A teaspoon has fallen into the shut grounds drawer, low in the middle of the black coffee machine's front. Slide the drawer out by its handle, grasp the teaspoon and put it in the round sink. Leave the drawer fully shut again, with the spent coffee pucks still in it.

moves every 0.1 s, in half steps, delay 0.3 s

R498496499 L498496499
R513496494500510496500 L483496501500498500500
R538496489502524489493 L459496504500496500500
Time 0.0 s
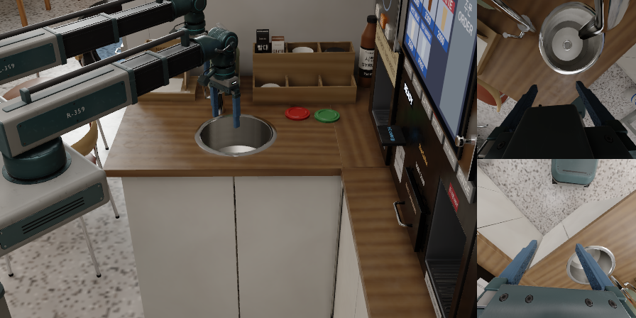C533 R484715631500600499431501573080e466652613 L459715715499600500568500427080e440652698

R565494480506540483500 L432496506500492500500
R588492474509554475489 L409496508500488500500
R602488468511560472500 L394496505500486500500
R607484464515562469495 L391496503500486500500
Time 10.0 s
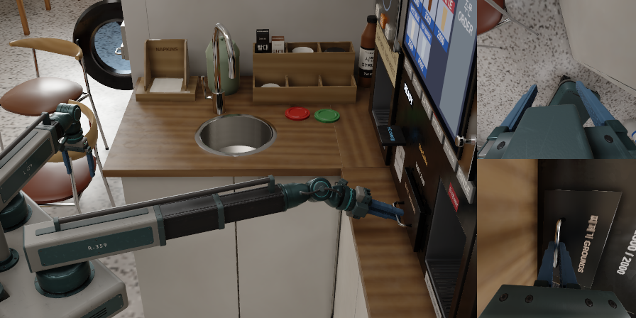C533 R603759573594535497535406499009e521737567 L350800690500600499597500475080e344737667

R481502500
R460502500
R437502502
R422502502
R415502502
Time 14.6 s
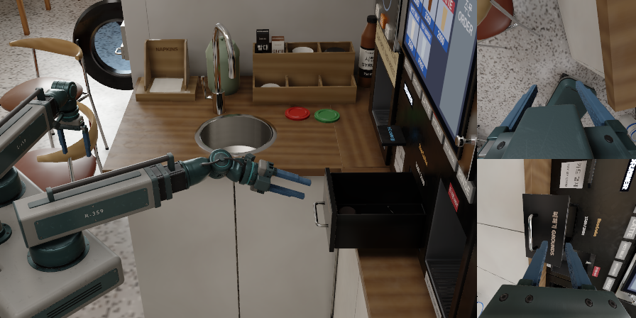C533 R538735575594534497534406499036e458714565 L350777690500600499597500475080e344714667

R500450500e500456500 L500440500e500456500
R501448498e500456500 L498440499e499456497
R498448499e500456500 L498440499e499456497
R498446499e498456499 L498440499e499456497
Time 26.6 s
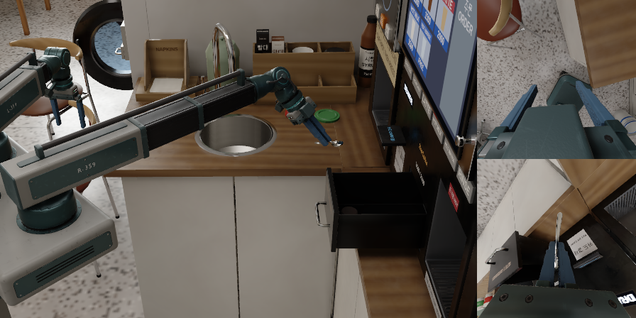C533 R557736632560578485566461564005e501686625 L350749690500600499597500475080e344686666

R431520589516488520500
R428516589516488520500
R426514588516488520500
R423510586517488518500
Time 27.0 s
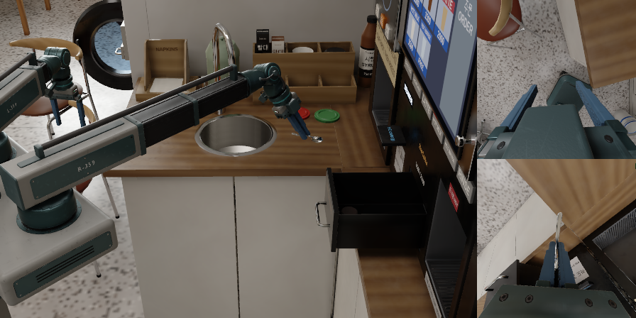C533 R543741652549587500565464566005e496686633 L350749690500600499597500475080e344686666

R424506584517490518500
R424504584517490518500
R424502584515492517500
R424500584515494517500
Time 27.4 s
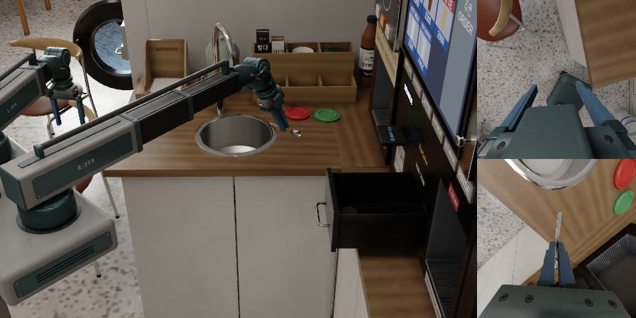C533 R527745671535592514565465568005e490686643 L350749690500600499597500475080e344686666

R424498584515496517500
R426496585515498517500
R426494588515500517500
R432492587515502514500
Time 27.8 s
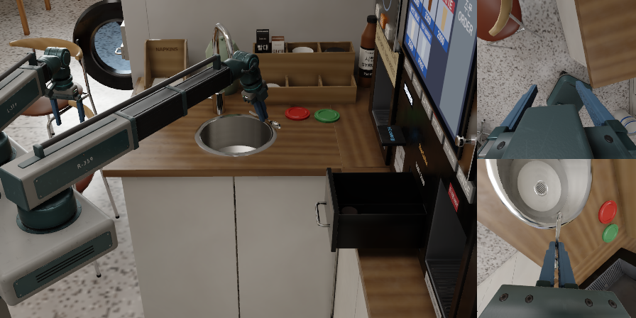C533 R511746690522594526566466567005e483686653 L350749690500600499597500475080e344686666

R446492572511504512500
R462492552508506510500
R482494529506504506500
hold
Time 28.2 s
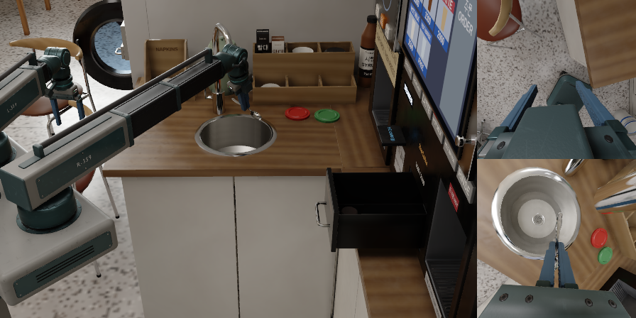C533 R497745708512593535570467564005e476686664 L350749690500600499597500475080e344686666

R498496499
hold
hold
hold
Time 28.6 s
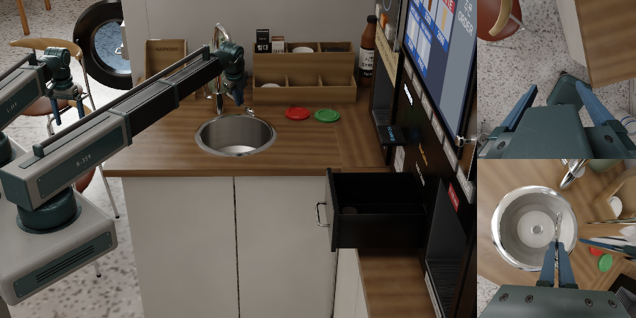C533 R493744714510592537572468561005e474686670 L350749690500600499597500475080e344686666

R499498497 L499500497
R499504497 L499504497
R499512497e502516501 L499512497e500516500
R501520498e502524501 L500522500e500524500
R501530498e502534501 L500530500e500534500
R498538499e502540501 L499540497e501540498
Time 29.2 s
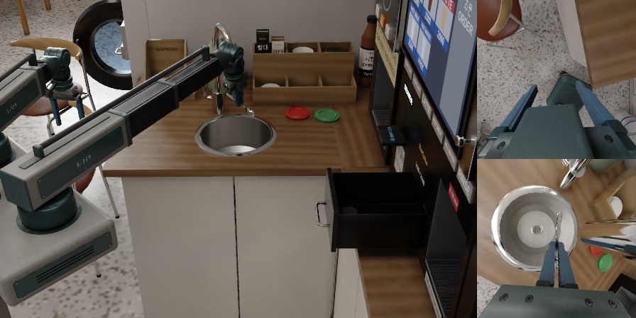C533 R493745714510592537572468561005e474688669 L350750690500600499597500475080e344688666

R498546499e501544503 L499546497e499544497
R499552497e503546507 L499554497e501546498
R499554497e503544507 L499556497e501544498
R499552497e502544504 L499556497e501544498
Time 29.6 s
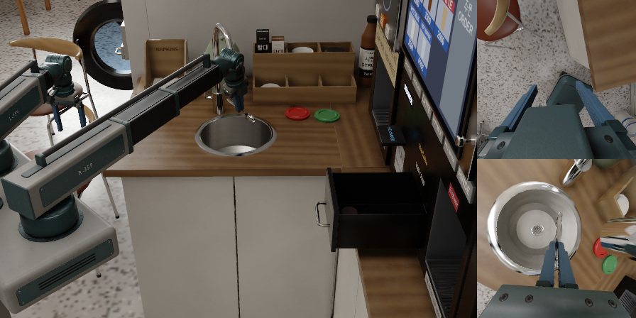C533 R493753714510592537572468561005e474696670 L350758690500600499597500475080e344696666

R498550499e502544501 L498554499e500544500
R499552497e502544501 L500556500e500544500
R499552497e502544501 L501556498e500544500
R499550497e502544501 L499556497e501544498
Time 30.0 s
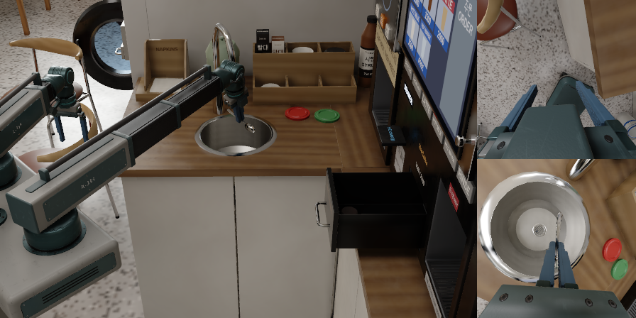C533 R493762714509593536573469561005e474704670 L350767690500600499597500475080e344704666

R498550499e502544501 L499556497e499544497
R498550499e502544501 L498556499e500544500
R500552500e502544501 L499556497e501544498
R501550498e502544501 L499556497e501544498
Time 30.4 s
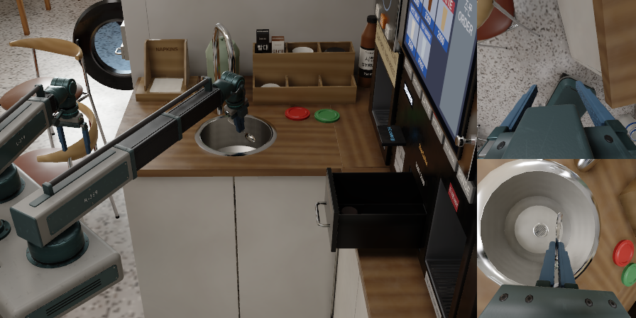C533 R493773714509593536573469561005e474716670 L350778690500600499597500475080e344716666

R499550497e502544501 L499554497e501544498
R499550497e500544500 L500554500e500544500
R499552497e502544501 L500556500e500544500
R499550497e502544501 L499554497e501544498
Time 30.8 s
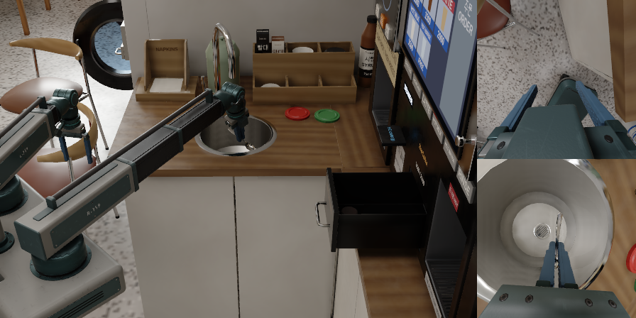C533 R493782714509593536573469561005e474724671 L350787690500600499597500475080e344724666

R499550497e502544501 L499554497e499544497
R498550499e502544501 L499554497e501544498
R500552500e501544503 L500556500e500544500
R500550500e502544501 L498554499e500544500
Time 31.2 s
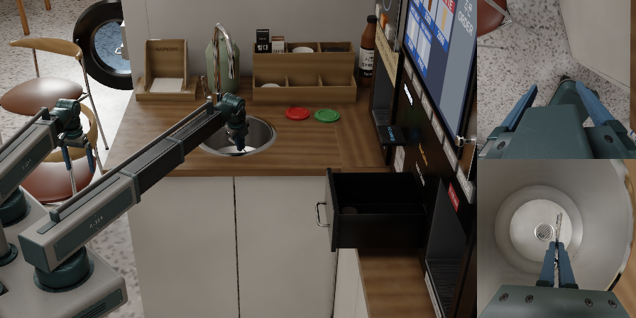C533 R493792714509593536573469561005e474734670 L350797690500600499597500475080e344734666

R499552497e502544501 L498556499e501544498
R499548497e501544498 L499554497e501544498
R499544497e500544496 L501548498e501544498
R499534497e500542493 L501538498e501542498
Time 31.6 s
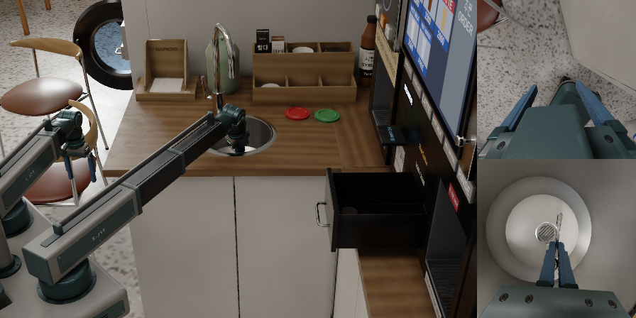C533 R493802714509593536573469561005e474744671 L350807690500600499597500475080e344744667

R500522500e500528496 L498526499e501528498
R500510500e500514500 L498510499e499514497
hold
R499496497
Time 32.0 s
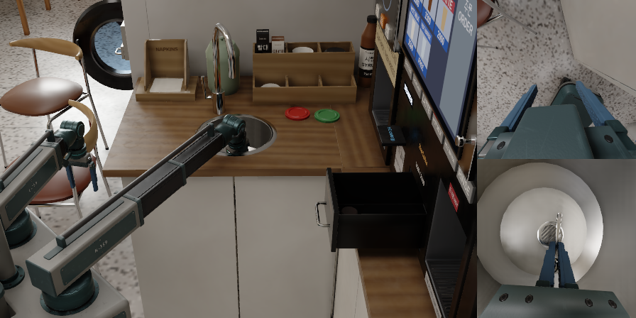C533 R493812714510592537572468561005e474755669 L350817690500600499597500475080e344755667

hold
hold
R500496500500500500517
hold
R499496497
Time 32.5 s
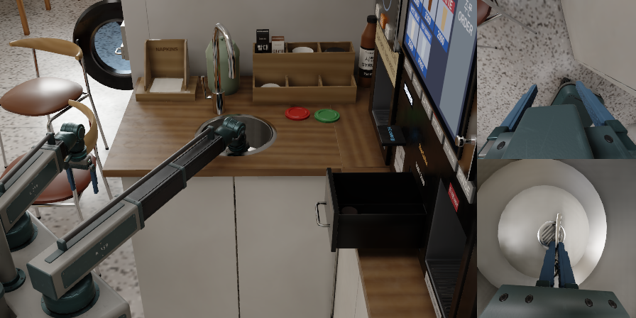C533 R493813714510592537572468561005e474755670 L350818690500600499597500475080e344755667

hold
hold
hold
hold
hold
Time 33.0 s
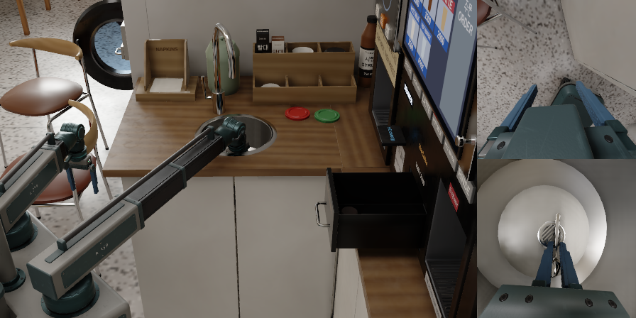C533 R493813714510592537572468561019e474755669 L350818690500600499597500475080e344755667

R500494500
R500486500e500490500 L501488498e501490498
R500472500e500476500 L501474498e501476498
R498458499e500464500 L499460497e499464497
R499448497e499458494 L498450499e499458497
R499438497e498454492 L498440499e498454499
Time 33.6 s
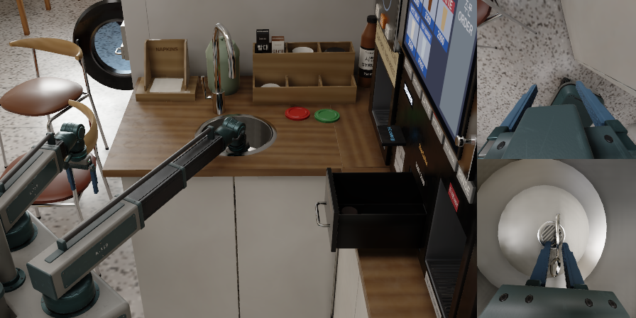C533 R493812714510592537572468561022e474753670 L350817690500600499597500475080e344753667

R499436497500500500500e499454490 L499436497e501454498
R498440499e500456496 L499440497e501456498
R500442500e500456500 L501438498e501456498
R500444500e502456501 L500440500e500456500
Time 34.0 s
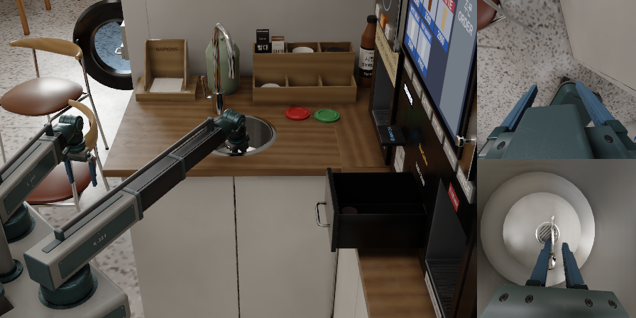C533 R493804714510592538572467561022e474746669 L350809690500600499597500475080e344746667

R499442497e501456498 L498440499e501456498
R499442497e499456497 L498440499e499456497
R499440497e499456497 L499438497e501456498
R499442497e500456500 L501440498e501456498
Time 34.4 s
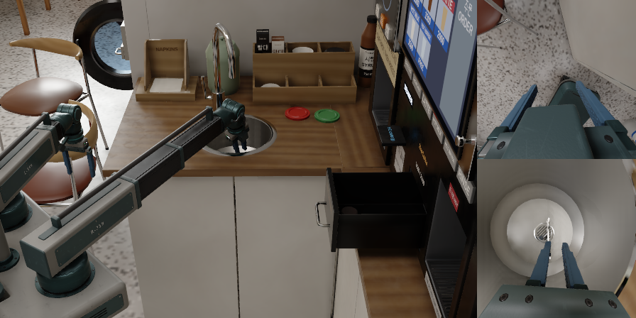C533 R493792714510592539572467560022e474733669 L350797690500600499597500475080e344733667

R499442497e500456500 L501440498e501456498
R500448500e502456504 L499446497e501456498
R500458500e503458509 L499456497e499458497
R498474499e501476506 L498472499e498476499
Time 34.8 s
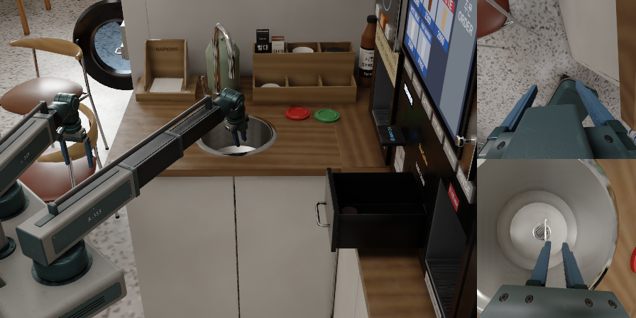C533 R493783714510591539572466560022e474726668 L350789690500600499597500475080e344726667

R499490497
hold
hold
hold
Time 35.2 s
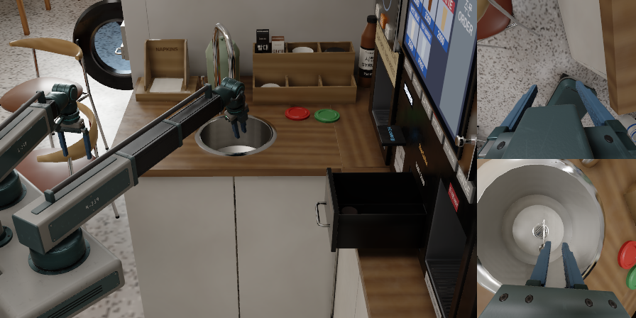C533 R493775714510592537572468561022e474717670 L350780690500600499597500475080e344717667

R509488501509504497500
R522480500519510493497
R538468486525518487500
R552460472530524483500
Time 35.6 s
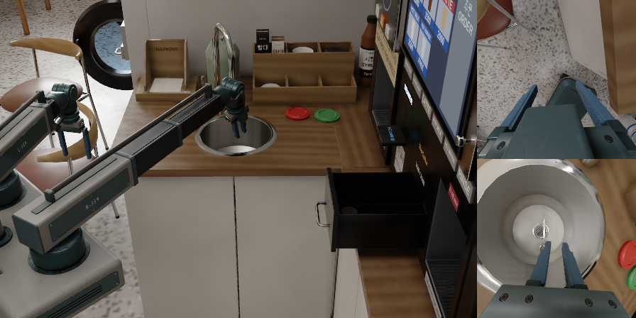C533 R494775714511591539573466559022e474718669 L350780690500600499597500475080e344718667

R564456446528526482500
R569458423524526482497
R568464406518526483500
R561470399513524484500
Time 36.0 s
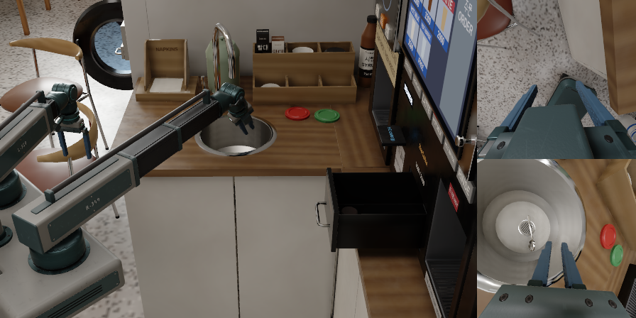C533 R502769710524582552576451543019e473718660 L350780690500600499597500475080e344718667

R554478394507522485500
R547482390501520487497
R542484387500518488500
R539486385498518489500
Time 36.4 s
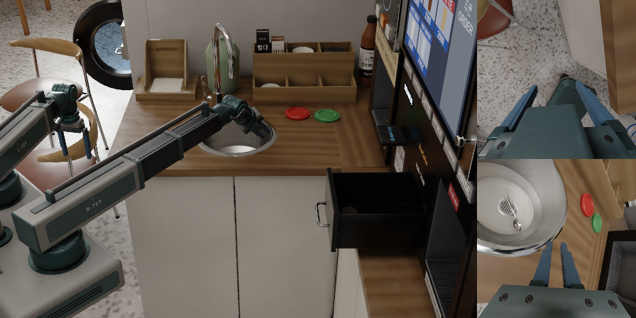C533 R517763688545571554575437521016e474718635 L350780690500600499597500475080e344718667

R533488383498520489500 L499498497
R528490383495520490496
R525490380495520490500
R524490382494518491500
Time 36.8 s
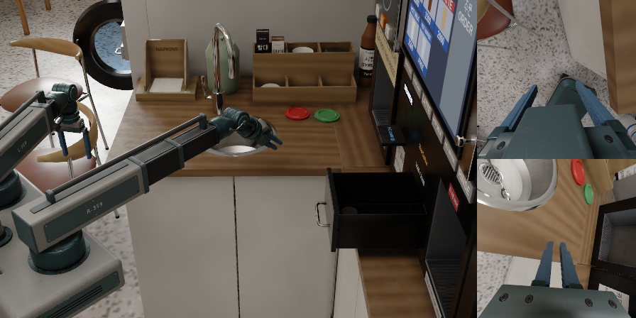C533 R526760664557568546572431512013e473718617 L350780690500600499597500475080e344718667

R519490382492518490500
R519488379492520490500
R516488379492520490500
R516486379492520490503
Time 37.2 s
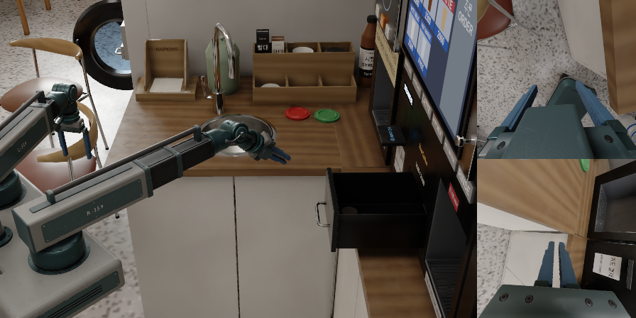C533 R530759642566566537569427506008e471718605 L350780690500600499597500475080e344718666

R516484379491520487503
R516480379491520487503
R518478380490518486495
R519474382491518485489
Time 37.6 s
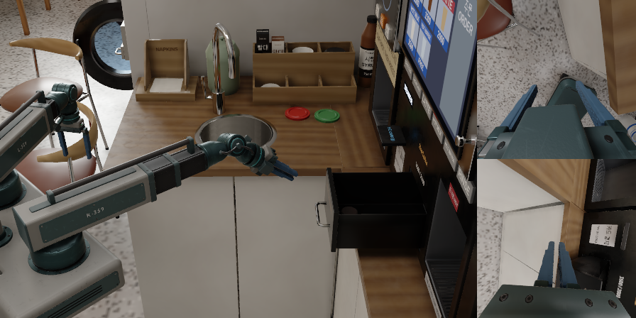C533 R535756613576561521563422500011e467718585 L350780690500600499597500475080e344718666

R525470383490520482500
R528468390490518482500
R528470413491514485500
R522476440493510488500
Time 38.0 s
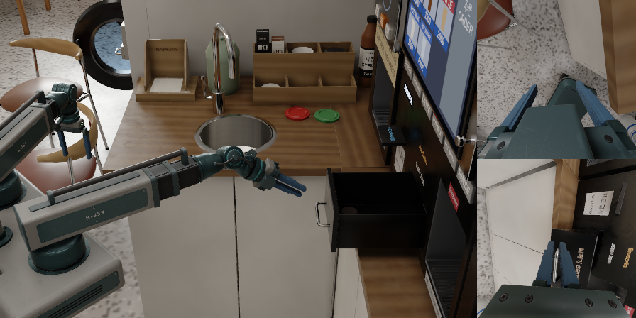C533 R539751588584554507554416498005e465718572 L350780690500600499597500475080e344718666

R512486470
hold
R498496499
hold
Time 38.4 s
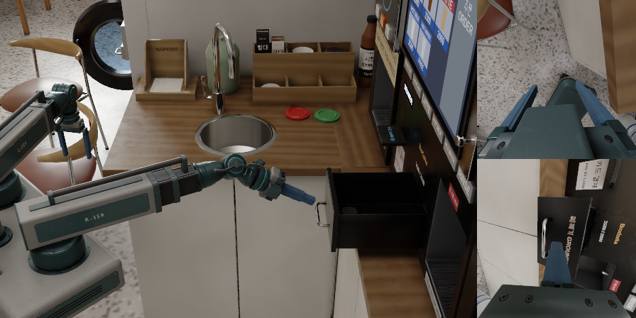C533 R544747575588547498547412498000e466718566 L350780690500600499597500475080e344718666

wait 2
R516498498
R533498497
R553498496
R564496496
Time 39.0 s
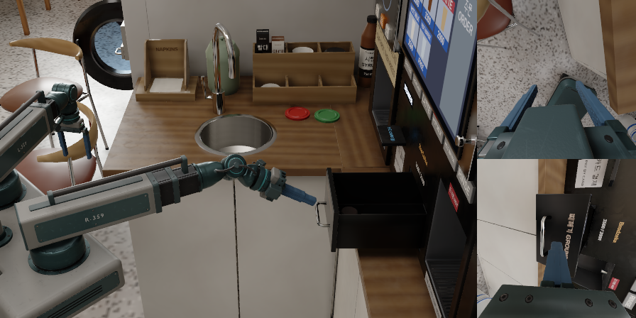C533 R544747574589546498546411498000e466718565 L350780690500600499597500475080e344718666

R570496498
R572496499
R572496499
R570496498
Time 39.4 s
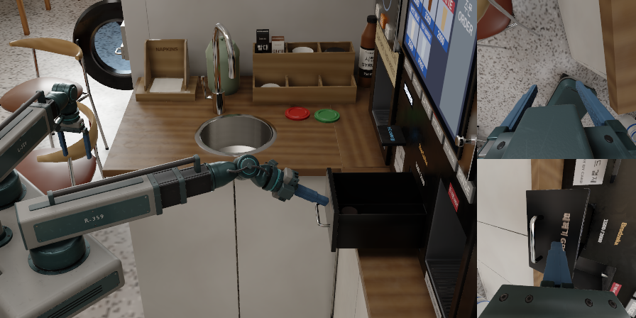C533 R554747574588547498547412498000e476718566 L350780690500600499597500475080e344718666

R570496498
R572496496
R570496498
R569496497
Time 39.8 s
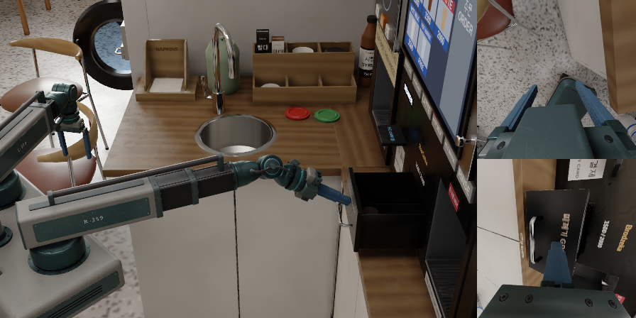C533 R569747574588547498547412498000e491718566 L350780690500600499597500475080e344718666

R569496497
R572496496
R572496496
R569496497
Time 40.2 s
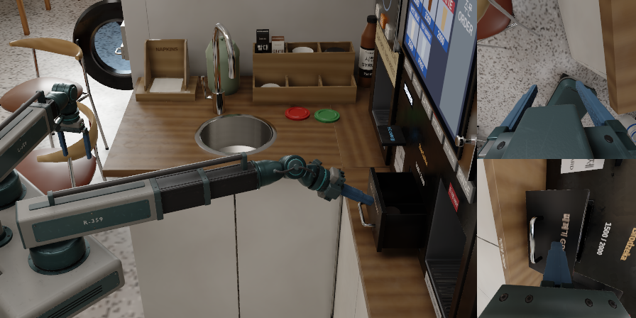C533 R586747573588547498547412498000e509718567 L350780690500600499597500475080e344718666

R554496497
R537496498
R525496497
R520496499
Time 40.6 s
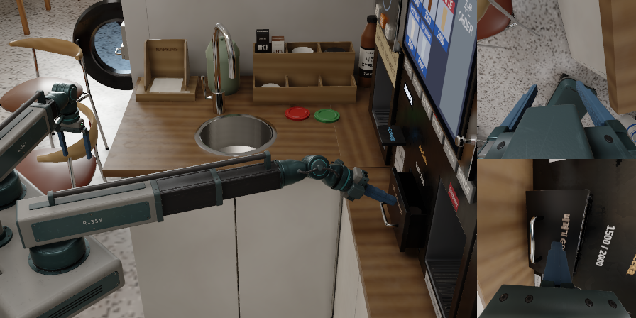C533 R599747573588547498547412498000e520718567 L350780690500600499597500475080e344718666

R516496498
R513496499
hold
hold
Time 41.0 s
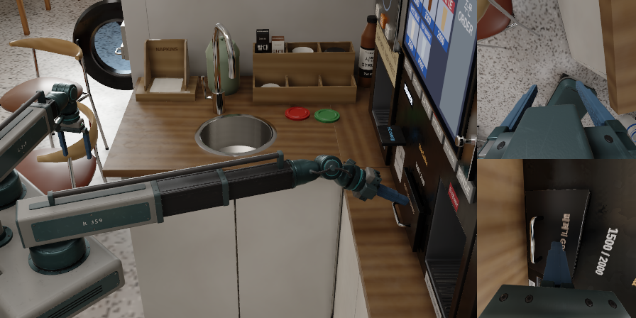C533 R606747573588547498547412499000e527718567 L350780690500600499597500475080e344718666

hold
R488496500499500497510
R467496500499500497521
R442496501500500500500
R426496500500500500534
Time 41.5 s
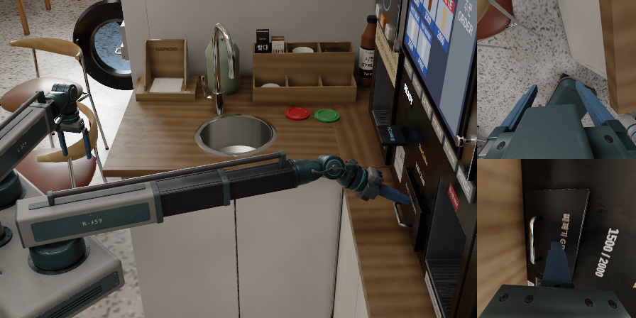C533 R607747573588547498547412498000e527718567 L350780690500600499597500475080e344718666

R419496500
R421496501500500500524
R438496500
R457498501
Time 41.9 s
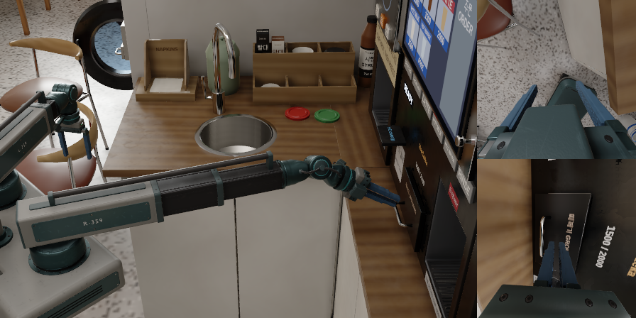C533 R597747573589546498546411499016e518718567 L350781690500600499597500475080e344718666

R478498500
hold
hold
hold
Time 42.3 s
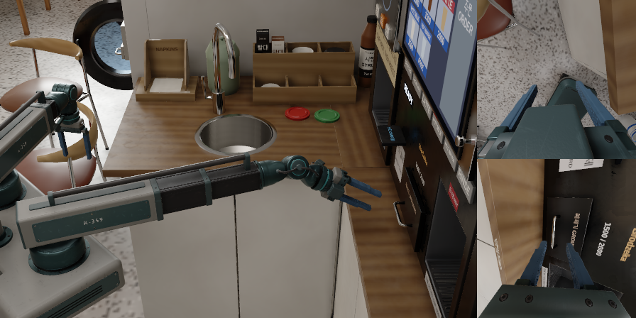C533 R584747573589546498546411499040e505718567 L350781690500600499597500475080e344718666

hold
hold
hold
hold
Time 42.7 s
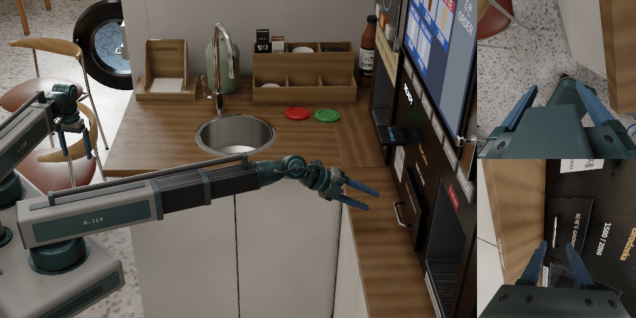C533 R583747573589546498546411499040e504718567 L350781690500600499597500475080e344718666

hold
hold
hold
hold
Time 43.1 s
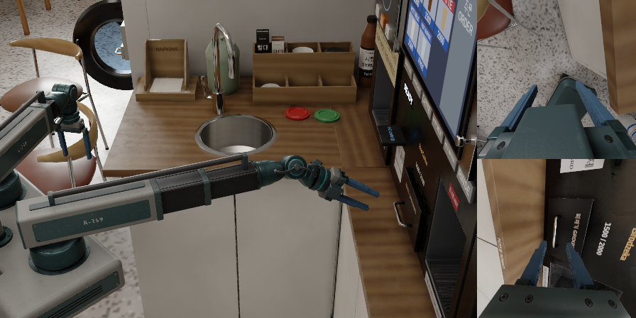C533 R583747573589546498546411499040e504718567 L350781690500600499597500475080e344718666

done
